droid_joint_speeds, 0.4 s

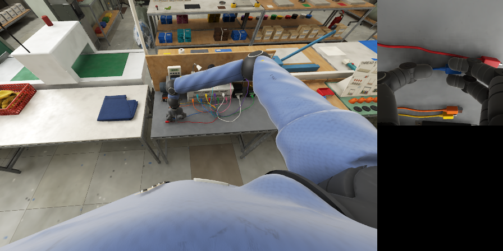R joints 77 14 -111 90 -64 -21 73, 721 54 12, 14 1 -99, -5 100 0, 23, tips 0 -24 159, 15 22 160, -15 22 160. Torso joints 877. Base. Camera 126 -8 877, 52 -3 -85, -6 -100 0

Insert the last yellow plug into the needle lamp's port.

[0.01, 0.00, -0.02, 0.01, 0.02, 0.00, 0.01, 0.84, 0.000, 0.000, 0.000, 0.000, 0.000, 0.000, 0.000, 0.002, -0.001, 0.003, 0.000, 0.000, 0.000]
